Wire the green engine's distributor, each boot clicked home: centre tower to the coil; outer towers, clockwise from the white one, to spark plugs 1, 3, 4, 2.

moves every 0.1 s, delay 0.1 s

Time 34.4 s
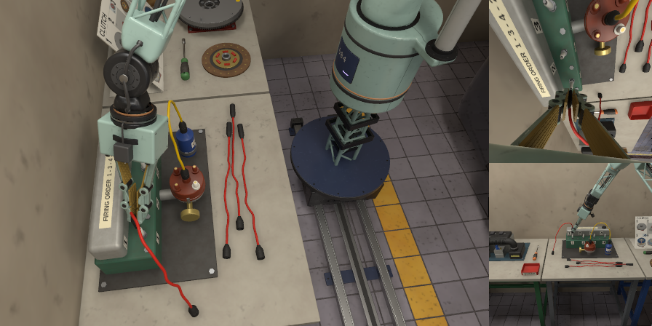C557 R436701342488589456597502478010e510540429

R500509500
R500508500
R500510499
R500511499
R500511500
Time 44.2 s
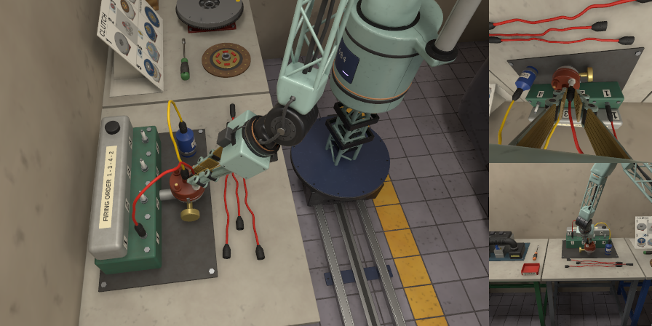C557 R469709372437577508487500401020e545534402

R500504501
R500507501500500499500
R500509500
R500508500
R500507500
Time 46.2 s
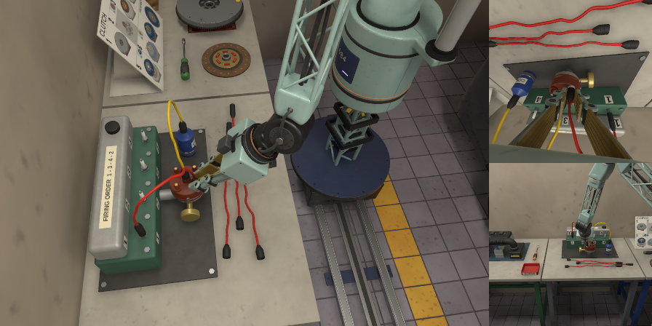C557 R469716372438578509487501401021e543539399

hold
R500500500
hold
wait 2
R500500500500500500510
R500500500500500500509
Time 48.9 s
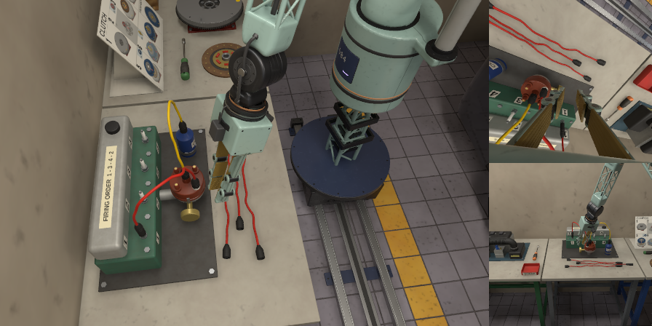C557 R484704360476593473544486412033e539520423

R499503496495493499500
R501503496495493499500
R501502496495493500500
R500503497495493499500
R501504497496493499500
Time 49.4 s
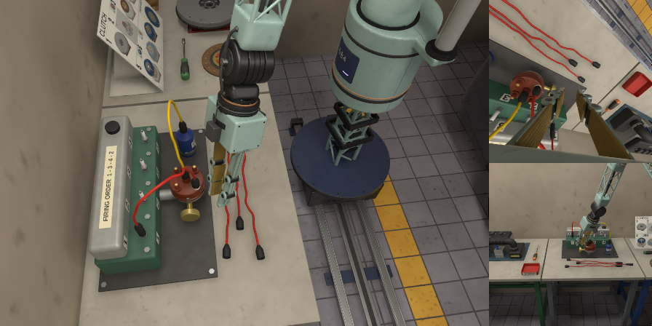C557 R484706357482591464555479419033e535522425

R502504497496492498500
R503505495494490499500
R502508494490487500500
R502510493488484501500
R502511492486483503500
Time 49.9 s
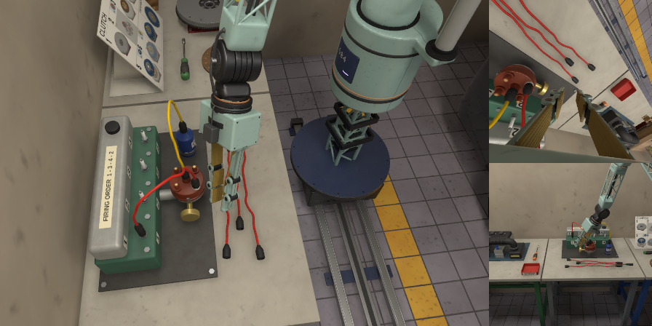C557 R485709355490587451568470433033e528525427

R503512492485483505500
R502513492484484507500
R502514492483484510500
R502515493483485513500
R502517492482487515500
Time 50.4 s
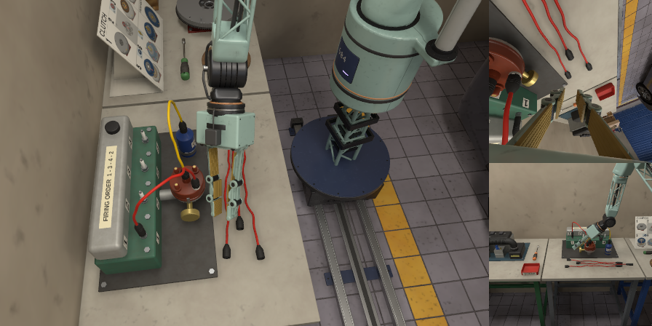C557 R486715351497571430588468464033e512538428

R501518491482488518500
R501521491483490521500
R502526490486492521500
R503532489489495518500
R502532488492497512500
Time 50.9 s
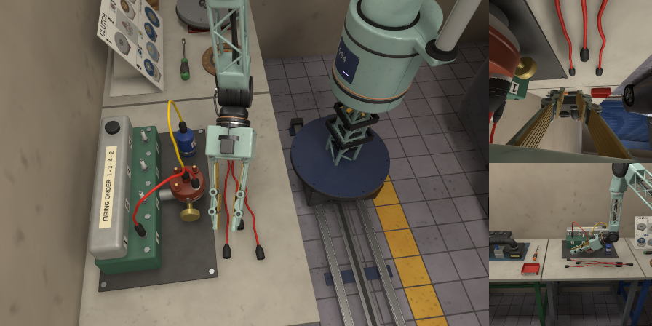C557 R487724347493551414599490486033e496563422

R503528490
R503519494
R502512496500500500500
R500506498
hold
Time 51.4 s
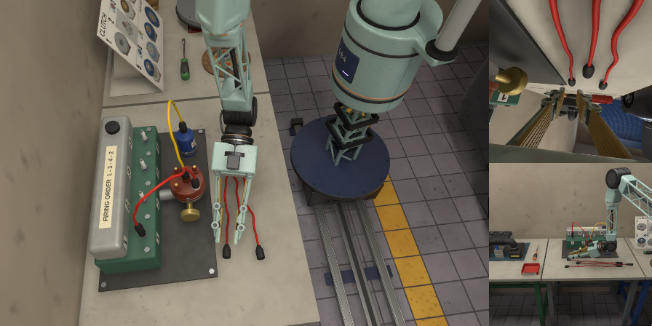C557 R488736342490544411599500489033e492581414

hold
hold
R500507496
R500514493
R499517491
R498513493
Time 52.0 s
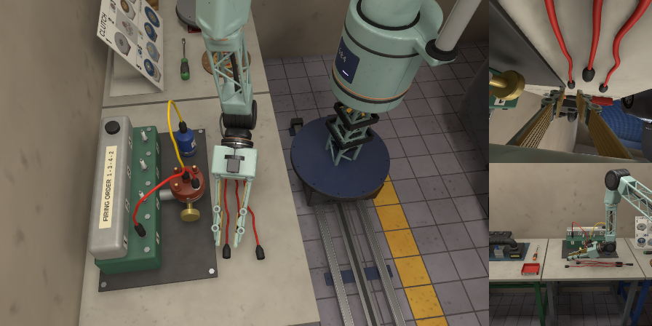C557 R488738341491544411599500489033e492584413

R499509495
R500507496
hold
R500501499
hold
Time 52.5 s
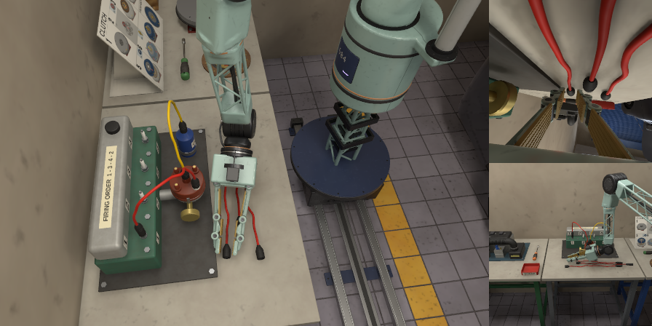C557 R487744338491544411599500489033e491589410

hold
R500500500500500500467
hold
hold
hold
hold
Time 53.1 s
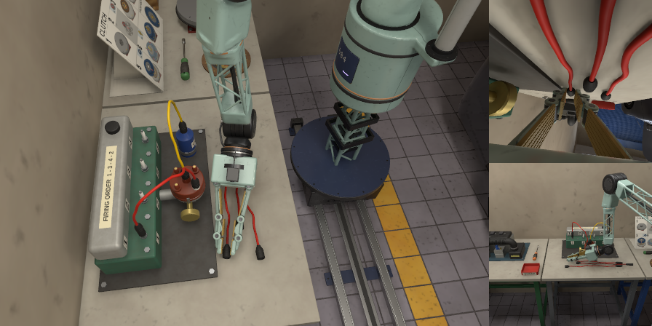C557 R487744338490544411599500489022e491589410

hold
hold
hold
R499488508
R498475517
R497464525504501500500
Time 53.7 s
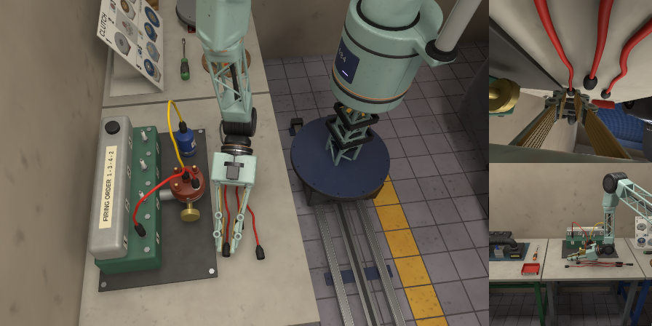C557 R487743339490544411599500489021e491588411

R496461527509502500500
R497462525513503500500
R497467522517504500500
R497472519518505500500
R497473519519505500500
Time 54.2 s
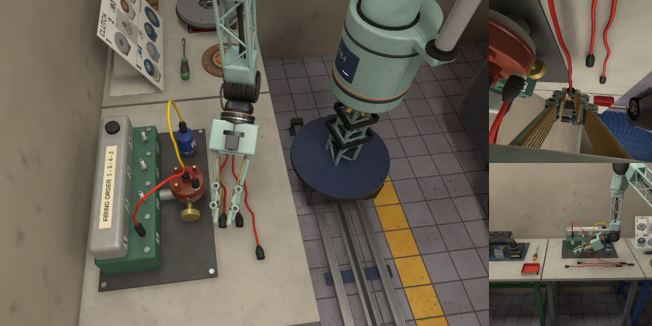C557 R485723352485559420599503484021e499559421

R497472521521507500500
R496470521522509500500
R496469521523510499500
R494468521523512498500
R492468520523513497500
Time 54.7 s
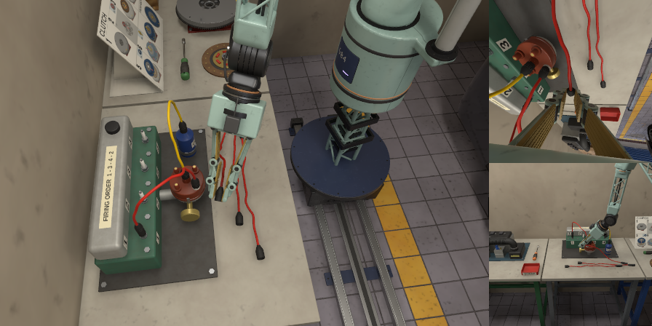C557 R483708363478581446596509474021e522528428

R490467520522515497500
R487468518521517495500
R486468516520518493500
R480467513518519491500
R477471511516519490500
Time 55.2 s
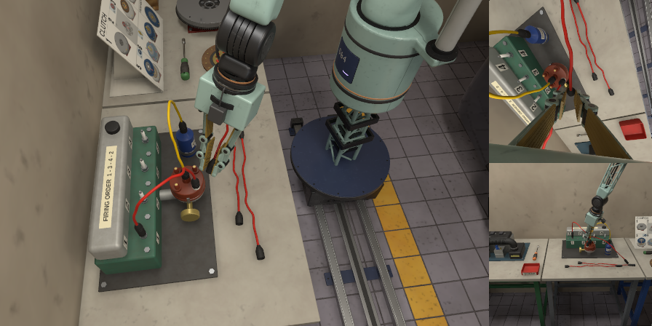C557 R478692372477596483587513452021e541513433

R473479506515520490500
R469484502514520489500
R465490497513520488500
R463496495511520486500
R466507493510518486500
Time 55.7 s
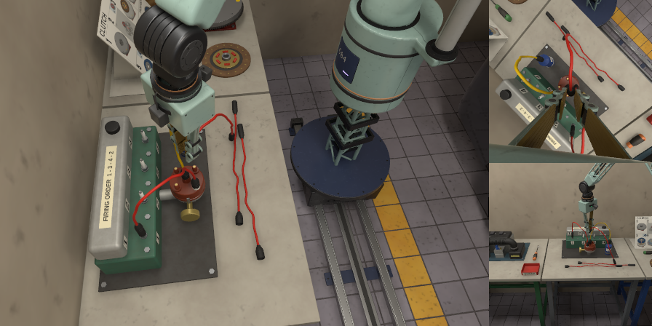C557 R463683374497599512568511428021e532521429

R472516493508515486500
R480525493508512486500
R487530494507510486500
R491535494507509487500
R494537495505506489500
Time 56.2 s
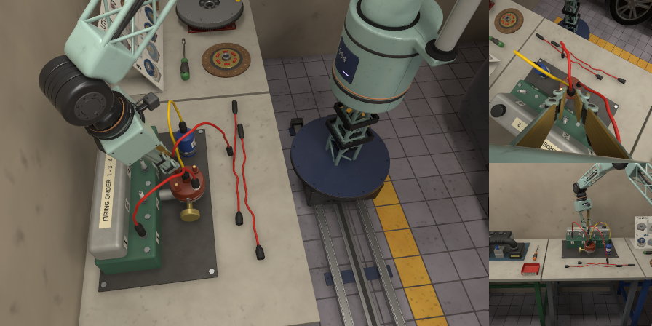C557 R452692371526594524551508415021e509550418

R495540495503504493500
R497536497
R498527498
R499515499
hold
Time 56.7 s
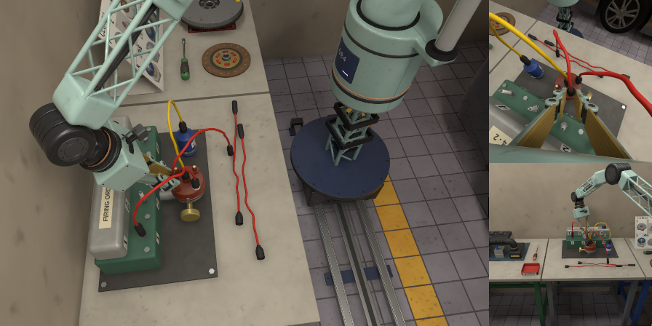C557 R450709369535590527548507413021e498573412

hold
hold
R500501500
R500504500500500499500
R500507500499500498500
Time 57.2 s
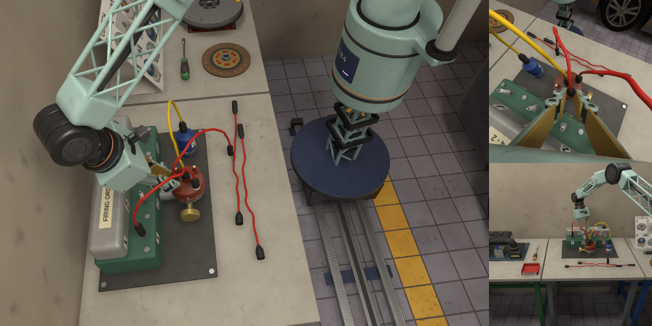C557 R450710369535590526548507412021e498572412

R500509500
R500508500
R500507500
R500507500
R500508500
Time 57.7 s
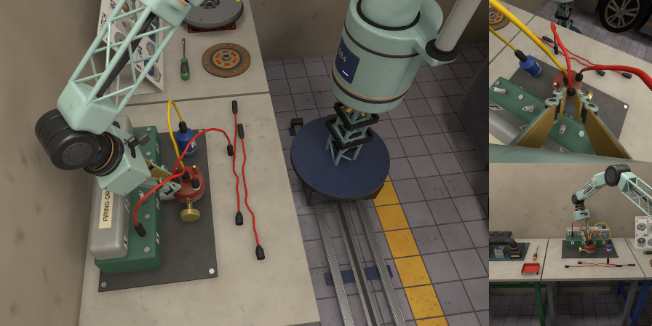C557 R450714369536590525548506412021e496576412

R500509500
R500511500
R500513500
R500516500
R500515500
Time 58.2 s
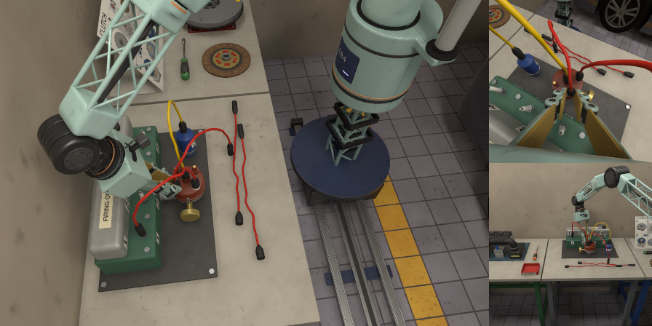C557 R450716369537589526548506412021e495578411

R500516500
R500515500
R500510500
R500504500
R500501500
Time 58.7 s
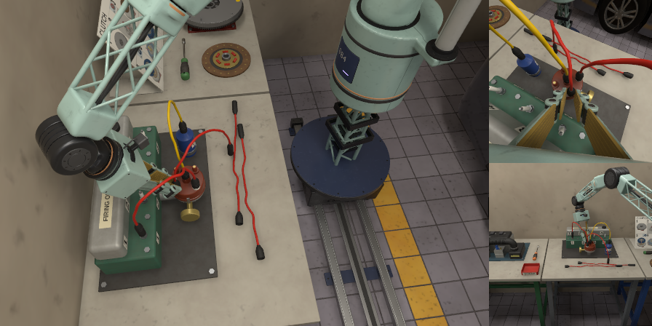C557 R450716369538589526548505412021e495580411

R500498500
R500497500
hold
hold
R500500500500500500500
hold
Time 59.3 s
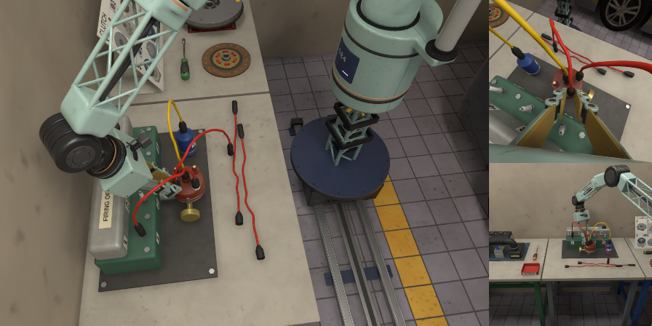C557 R450716369536590525548505412021e496577412

hold
hold
R500500500500500500510
R500500500500500500509
hold
hold
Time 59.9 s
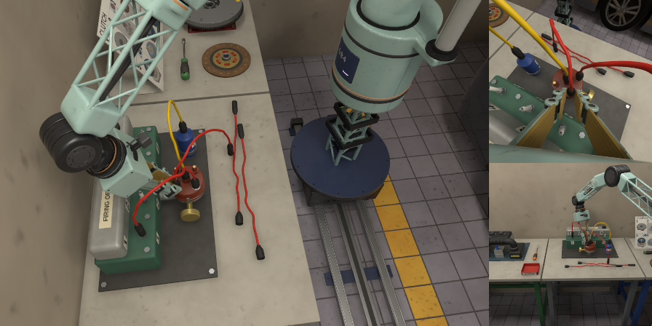C557 R450716369536590525548505412027e496577412

hold
hold
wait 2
R495485497501500499500
R490469494501499500503
R487452492500496504500
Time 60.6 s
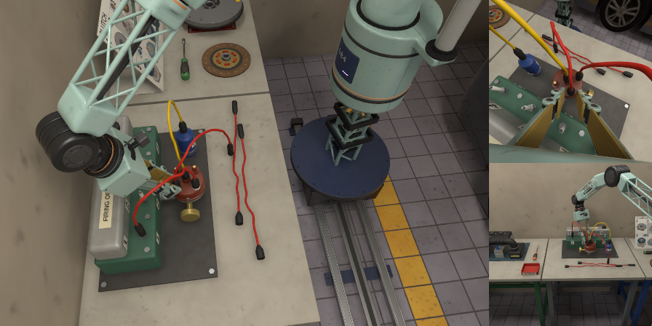C557 R448713368536590526548506412030e496577412

R489445493500492508500
R492441495501487511500
R496446497503483513500
R502454500504483513500
R508462503505484511500
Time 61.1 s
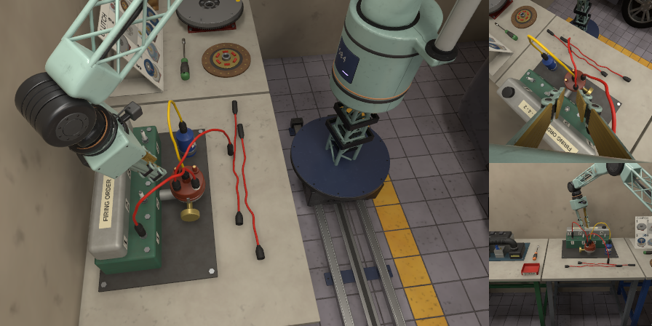C557 R444688365519593530560513421033e507559412

R514473507506484508500
R521482509507483506500
R529492512509481505500
R535500515511478504500
R541509518514473503500
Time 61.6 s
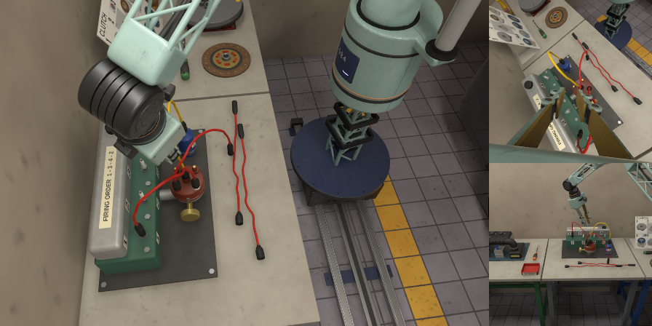C557 R452675369495591540578529444033e525540412

R544515520516468502500
R546518520516465501500
R545519521516464499500
R543521522515464497500
R541525523514465495500
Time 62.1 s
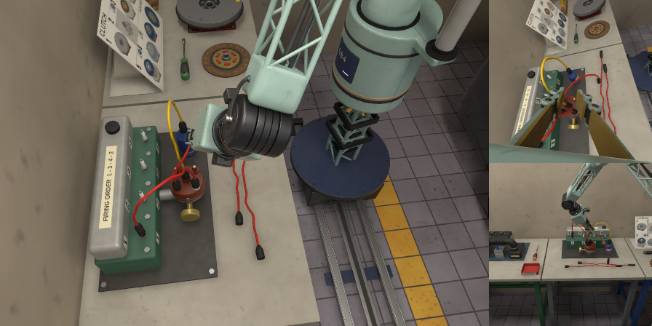C557 R474682379465579550592539503033e547530406

R536530524513468493500
R530533525512470491500
R523539527512473489500
R519543528512476488500
R514548529511479487500
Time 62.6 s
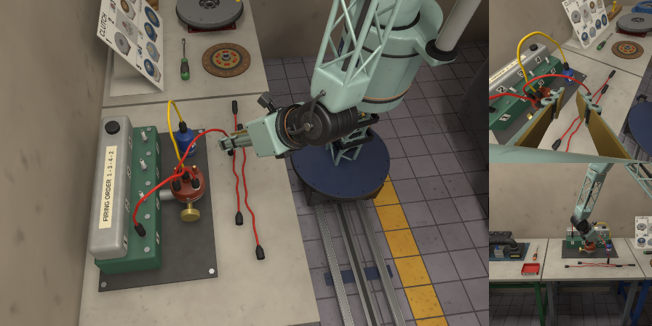C557 R492701394445574539573520565033e558528401

R509551530509482486500
R506549530507487488500
R505545527505493491500
R504535521502497495500
R503524514
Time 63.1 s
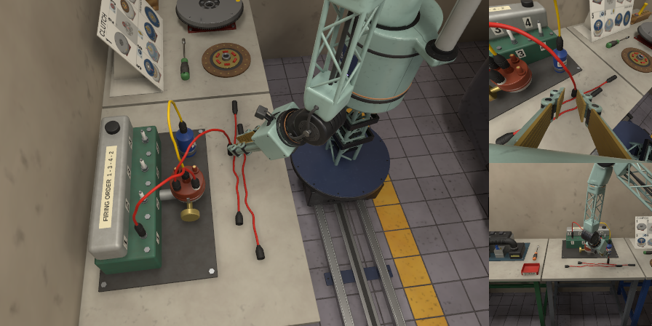C557 R496725408448577537556498583033e549541393

R502512508
R501507504
hold
hold
hold
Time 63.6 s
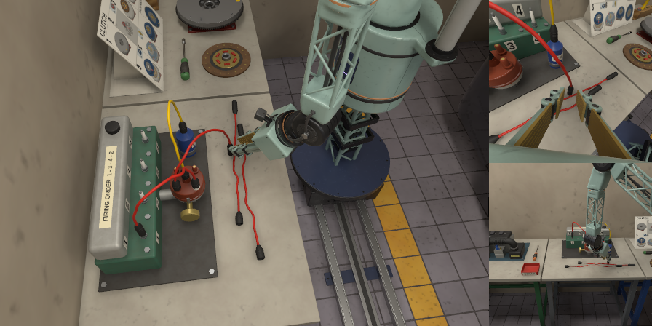C557 R496731411449578536556498583033e545547391

R496507503
R492513506
R489516508
R491514507
R493512505
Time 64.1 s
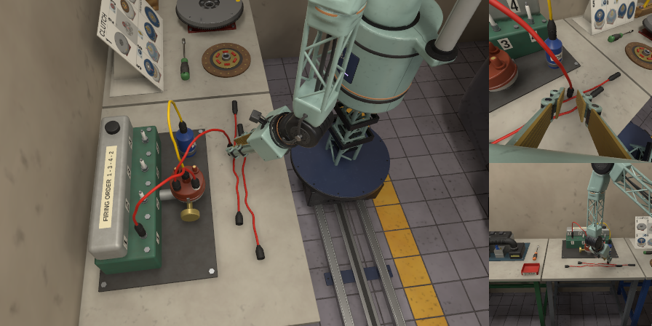C557 R493735414450578537556497583033e541551391

R493511504
R494507504
R496506503
hold
R500501500
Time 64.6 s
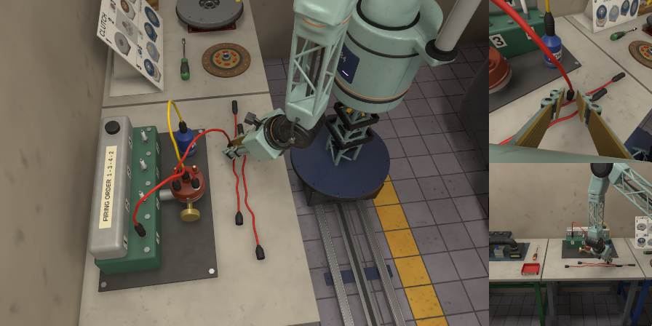C557 R490740416450578536556497583033e536555390

hold
hold
R500500500500500500467
hold
hold
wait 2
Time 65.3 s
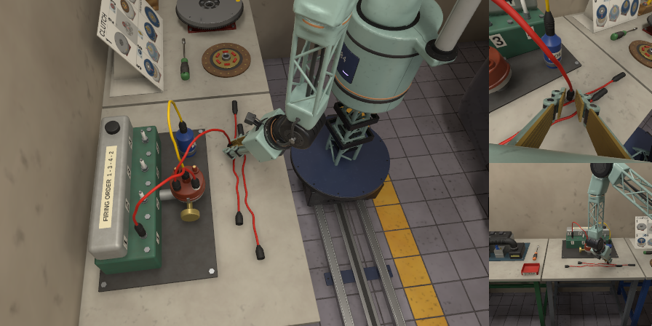C557 R490740416449578536556498583027e536556390

hold
hold
hold
hold
hold
R496486498
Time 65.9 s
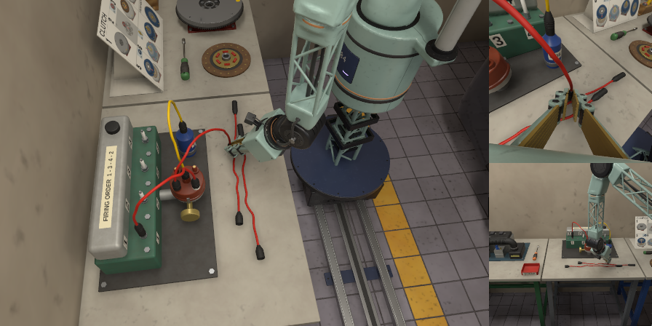C557 R490740416449578536556498583010e536556390

R492471495500499500500
R488458494498496496500
R485453493496491493500
R484451493495487491500
R486451492494483490500
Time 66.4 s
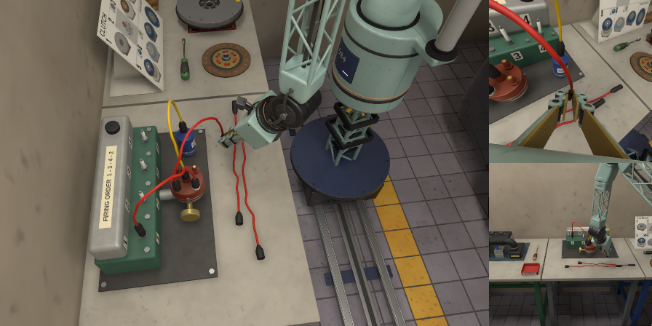C557 R486725413451581531550497586010e538540402

R486452492494480490500
R485452493494477491500
R485452493494474492500
R486457494494475494500
R487463495495478496500
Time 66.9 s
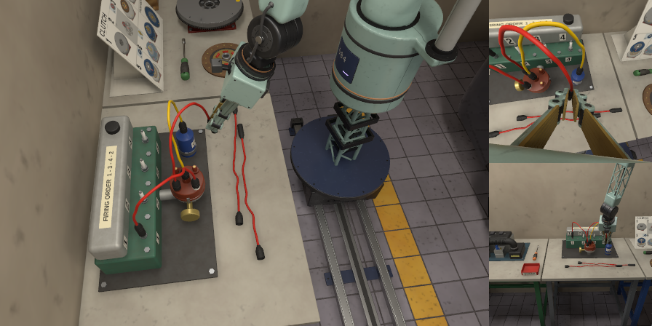C557 R478698409459591503510501599010e541512433

R488469496496480498500
R489471496496480498500
R490473496496482499500
R490475497496484500500
R490477497497485502500
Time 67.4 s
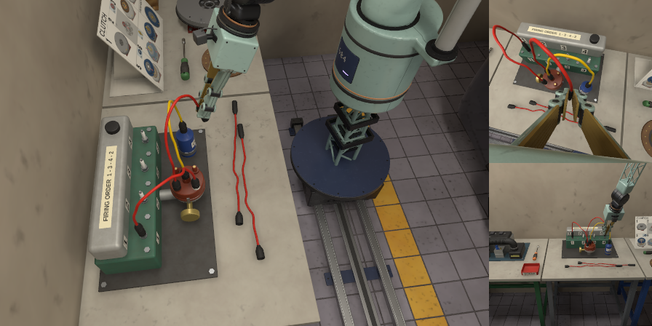C557 R472682407465592484475508597010e545501453

R490478498497485502500
R489476497497485502500
R489477498497484502500
R489476499497483503500
R481468494496482505500
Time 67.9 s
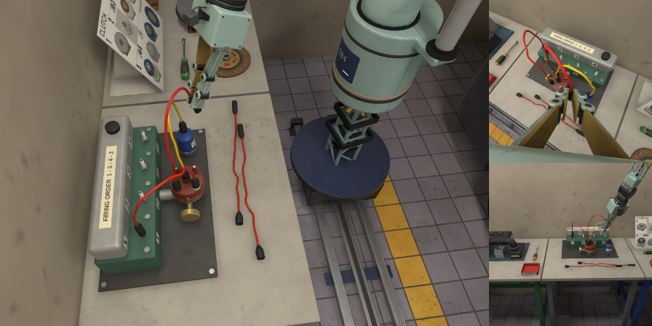C557 R469674407468591472452510587010e546496464

R488479500498481504500
R479472496497479506500
R468469490495476510500
R466481489496476508500
R465494486496479507500
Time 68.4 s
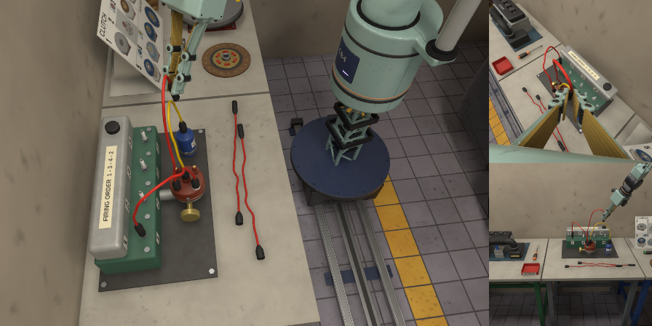C557 R458659404472585456423507563010e546493474

R465510484496479507500
R466524483496480506500
R467539484497484504500
R470550485498490502500
R474557485498496502500
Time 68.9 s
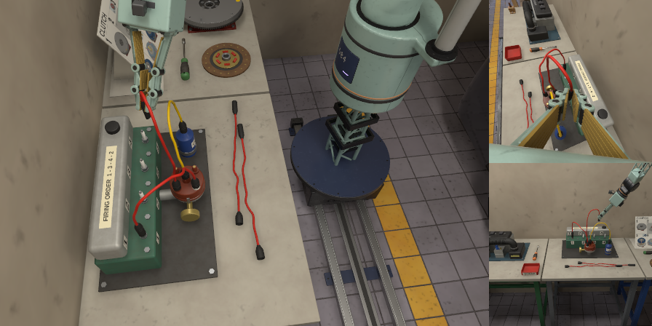C557 R441665396484582445405502531010e525506472

R476560487
R482555490
R486546493
R492535496
R496526498
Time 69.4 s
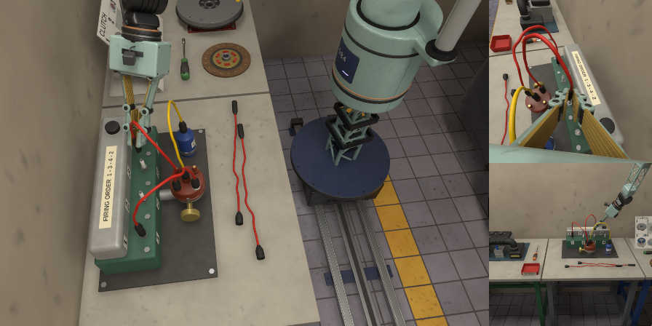C557 R430694390485580442403501526010e503526464

R499515500
R501506500
hold
hold
hold
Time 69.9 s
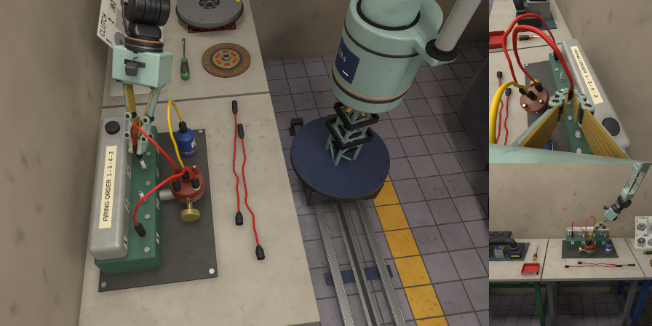C557 R429699390484580443404500527010e499530462

R500504500500500501500
R501507500499500502500
R501509500
R500508500
R500508500
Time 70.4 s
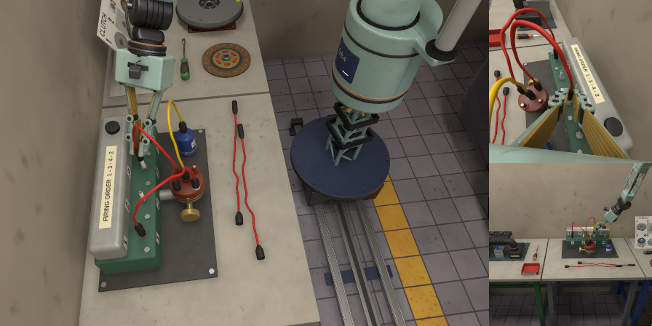C557 R430702390483579442404499527012e498532461

R500510500
R500512500
R500512500
R500513500
R500510500
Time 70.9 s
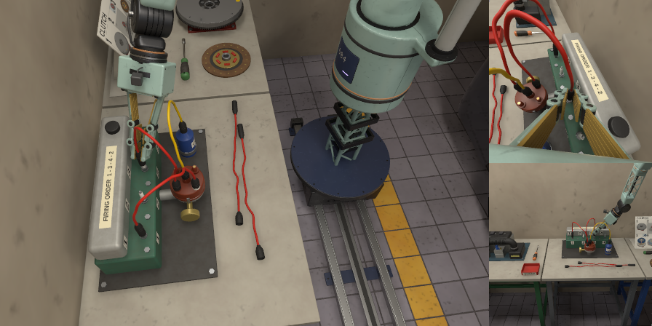C557 R429707390483579442404499527015e495535460

R500512499
R500513499
R500514499
R500518499
R500521499
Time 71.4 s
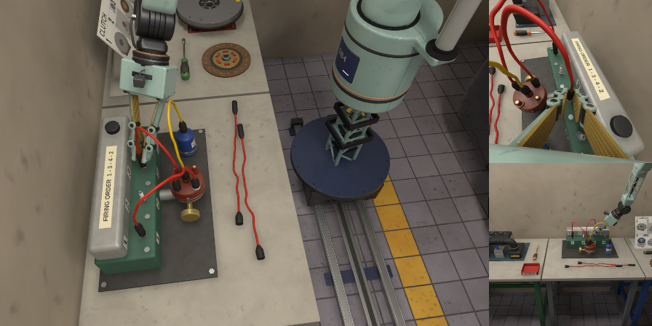C557 R429709390482578441404499527016e493538460

R500522499
hold
hold
R500511499
R500506499
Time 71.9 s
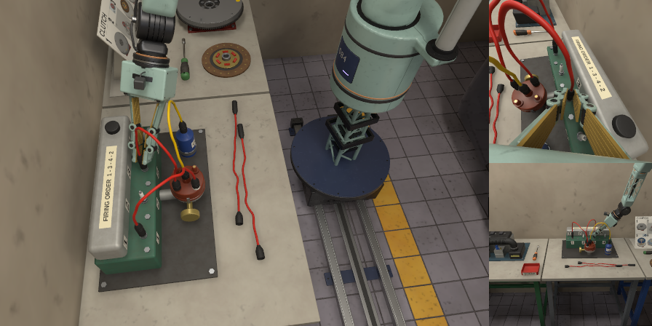C557 R429711390482578440404499527016e492539460

R500502499
R500499499
hold
R500498499
hold
hold
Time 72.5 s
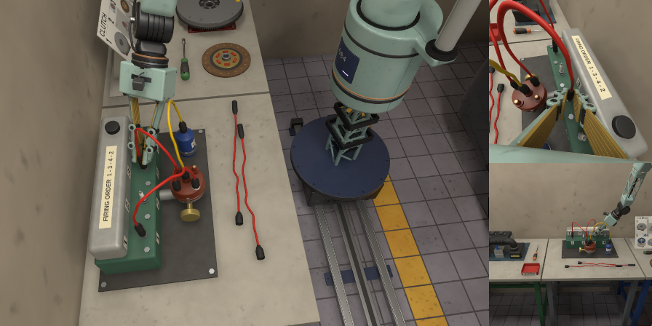C557 R429711390483579442404499527016e493539459

R500500500
hold
hold
hold
R500500500500500500514
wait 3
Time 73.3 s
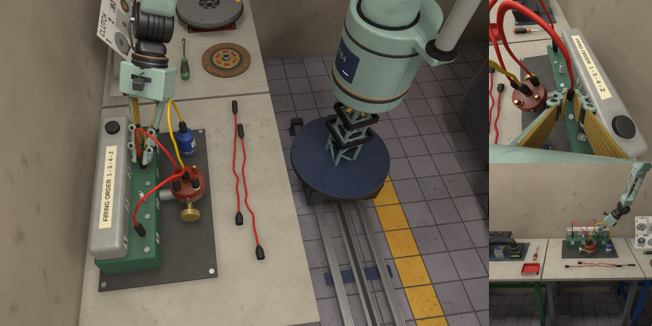C557 R429711390483580442404499527016e493538459

hold
hold
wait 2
R502488508
R504474516
R506459522
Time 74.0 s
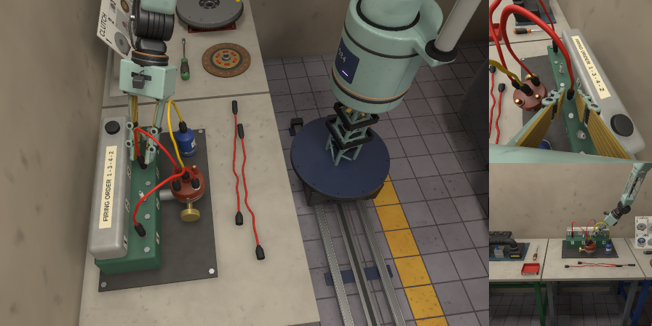C557 R430710390483580442404499527031e494537460

R506453521499502499500
R505446516496510495500
R504440512493518491500
R504440505490522488500
R505445500489522488500
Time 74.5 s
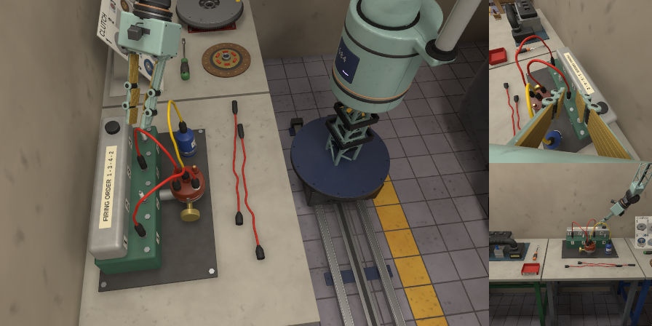C557 R432685400479577440409506540031e508518471

R509454494490520488500
R515463489491517488500
R522474484491516487500
R528481481491516485500
R535491478491517482500
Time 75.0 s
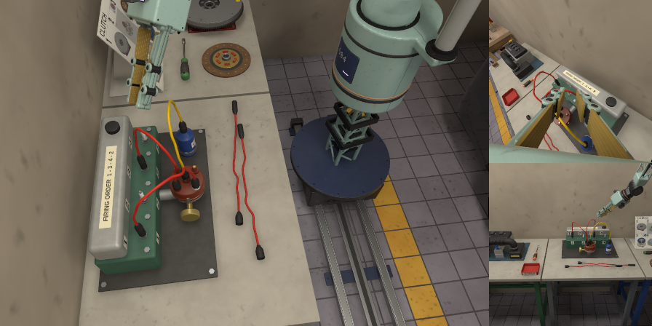C557 R440662396473572436435535568031e525505475

R538497476492518479500
R539505476492519477500
R537510476492519476500
R535518478492519475500
R533523480492519474500
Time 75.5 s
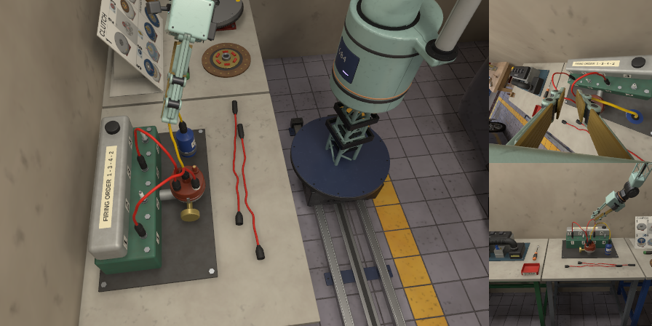C557 R459662384477572435480562576031e534501469

R531529481492520472500
R530534482492522470500
R527541484492523469500
R526542486492524468500
R524545487493524467500
